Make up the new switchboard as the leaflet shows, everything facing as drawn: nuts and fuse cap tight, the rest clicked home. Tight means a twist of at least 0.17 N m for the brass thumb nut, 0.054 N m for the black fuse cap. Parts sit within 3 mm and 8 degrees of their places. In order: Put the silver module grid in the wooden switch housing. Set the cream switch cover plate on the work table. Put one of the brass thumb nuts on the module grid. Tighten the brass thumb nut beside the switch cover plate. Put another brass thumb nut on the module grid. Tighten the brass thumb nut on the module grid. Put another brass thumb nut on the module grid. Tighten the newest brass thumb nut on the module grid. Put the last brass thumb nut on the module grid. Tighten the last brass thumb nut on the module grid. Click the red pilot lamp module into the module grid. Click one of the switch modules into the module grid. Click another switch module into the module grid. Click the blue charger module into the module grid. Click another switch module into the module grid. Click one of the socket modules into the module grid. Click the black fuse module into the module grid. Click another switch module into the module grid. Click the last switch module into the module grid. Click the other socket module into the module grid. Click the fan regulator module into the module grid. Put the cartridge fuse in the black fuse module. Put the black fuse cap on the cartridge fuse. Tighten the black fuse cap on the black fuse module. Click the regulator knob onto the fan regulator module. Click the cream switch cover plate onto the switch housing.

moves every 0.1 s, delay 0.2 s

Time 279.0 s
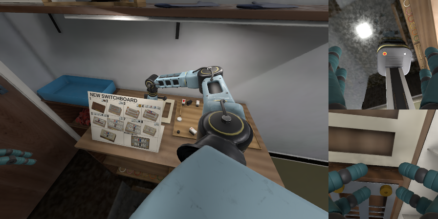C546 R484640383491600502492501400035t518474610i519526610m481525610r481475610e551560344 L385590268500600500559500581112t519566631i519434631m481434631r481566631e400528192 E446546

R589498491499487499500e555492465 Le500501501
R590498491499487498500
R589499491499487499500
R589500491499487499500
R589499491500488499500e535494461
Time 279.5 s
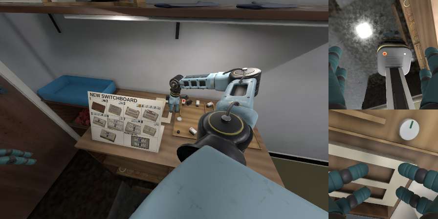C546 R522639380492600500511501401034t518475610i519525610m481525610r481475610e579555328 L385590268500600500559500581112t519566631i519434631m481434631r481566631e400528193 E446546

R589498491500488498500e530495462
R589498491500488498500e526495462
R589498491500487499500e521496466
R589498492500487499500e517500470
R589498492500487499500
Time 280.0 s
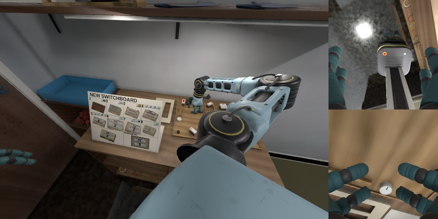C546 R554639377493600499526500403033t518475610i519525610m481525610r481475610e590553315 L385590268500600500559500581112t519566631i519434631m481434631r481566631e400528193 E446546

R588498492500488499500
R589498491500488498500
R589498491501488498500e504508491 Le500500501
R587498492501487499500e501513498
R580502492501488499500
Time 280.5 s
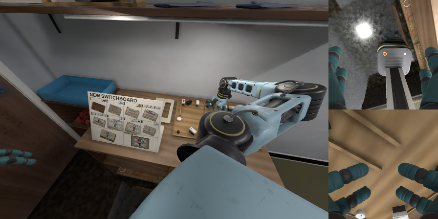C546 R589639375494600497542500409033t518475610i519525610m481525610r481475610e595553306 L385590268500600500559500581112t519566631i519434631m481434631r481566631e400529193 E446546

R568506493500490499500
R546514495
R525519497500496498500
R510516499
hold
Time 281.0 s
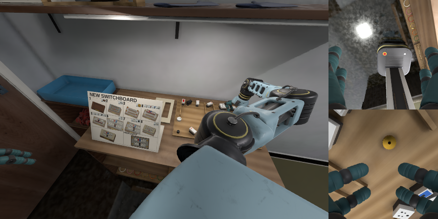C546 R619640372494600497555500416033t518475610i519525610m481525610r481475610e594559307 L385590268500600500559500581112t519566631i519434631m481434631r481566631e400528193 E446546

R501503500501500499500
hold
hold
hold
hold
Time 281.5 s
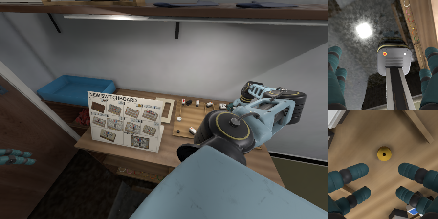C546 R621644372496600497556500417034t518475610i519525610m481525610r481475610e593561309 L385590268500600500559500581112t519566631i519434631m481434631r481566631e400528193 E446546

hold
R499499498
hold
hold
R500500499
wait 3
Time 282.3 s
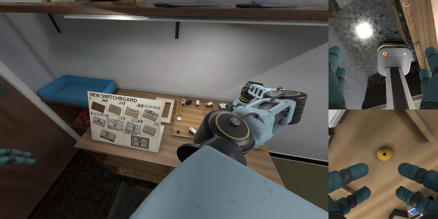C546 R621644372496600497556500417034t518475610i519525610m481525610r481475610e593561309 L385590268500600500559500581112t519566631i519434631m481434631r481566631e400528193 E446546

R499507497
R498516495
R498525495
R499528496
R500525498
R500519499
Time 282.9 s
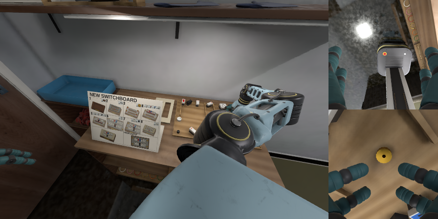C546 R621649371496600497556500417034t518475610i519525610m481525610r481475610e593563309 L385590268500600500559500581112t519566631i519434631m481434631r481566631e400528193 E446546

R500513499
R500509499
R500505499
hold
Rt500499500
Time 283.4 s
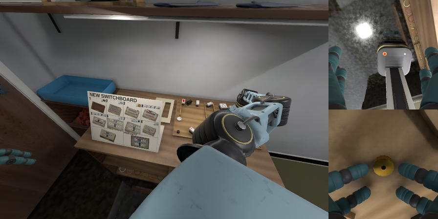C546 R621657371496600497556500417034t518475610i519525610m481525610r481475610e590568312 L385590268500600500559500581112t519566631i519434631m481434631r481566631e400528193 E446546

hold
hold
Rt500511500i500489500m500489499r500511499
Rt500502500i500497500m500497499r500502499
Rt500504498i500495498m500495497r500505497
Rt500503498i500495497m500495497r500505497
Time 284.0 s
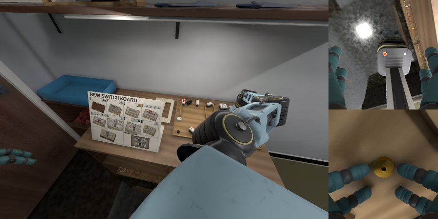C546 R621657371496600498556500417026t518479609i519521609m481521609r481479610e590569312 L385590268500600500559500581112t519566631i519434631m481434631r481566631e400528193 E446546

Ri500495498m500495498r500505498
hold
Rt500502500
hold
Ri500496499r500501500
Rt500502499
hold
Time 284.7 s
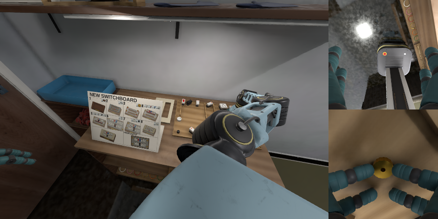C546 R621657371496600497556500417019t518482608i519517608m481515607r481485607e590569312 L385590268500600500559500581112t519566631i519434631m481434631r481566631e400528193 E446546

R500497498
R500494499
R500490499
R500488499
hold
R500494498
hold
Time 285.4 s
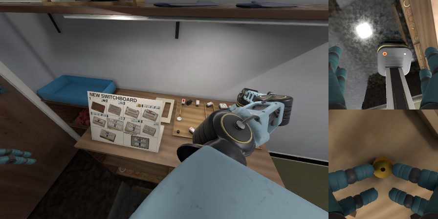C546 R621655371496600497556500417019t518482608i519517608m481515607r481485607e591567311 L385590268500600500559500581112t519566631i519434631m481434631r481566631e400528193 E446546

hold
hold
Rt500502500m500499501
hold
hold
Rt500503499m500499501
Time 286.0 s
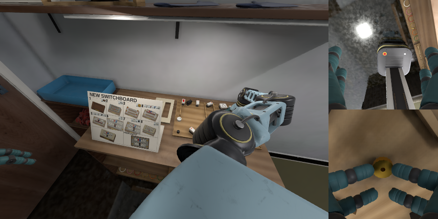C546 R621654371496600497556500417019t518482608i519517608m481515607r481485607e591566311 L385590268500600500559500581112t519566631i519434631m481434631r481566631e400528193 E446546

Rm500499501
hold
hold
hold
hold
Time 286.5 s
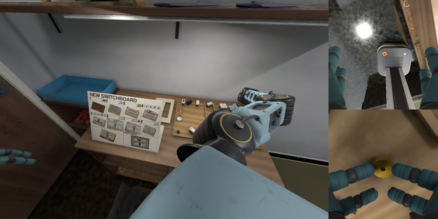C546 R621654371496600497556500417019t518482609i519517609m481513608r481485607e591566311 L385590268500600500559500581112t519566631i519434631m481434631r481566631e400528193 E446546

R500494499
R500488499
R500480498
R500474498
R500474498e506489492
R500476499
